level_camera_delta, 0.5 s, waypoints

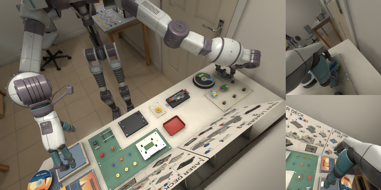R -339 557 198, 0 100 0, 22 0 -98, 119, tips 21 -14 152, 30 130 154, 6 130 155. L 485 830 775, -1 100 2, 60 2 -80, 27, tips 24 -25 133, 24 -92 135, 8 -54 93. Base. Camera 849, -8 79 60, 99 11 0

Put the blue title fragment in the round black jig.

R500500500 L500500500500500500487t500490500i501510500m500500500 B500500500
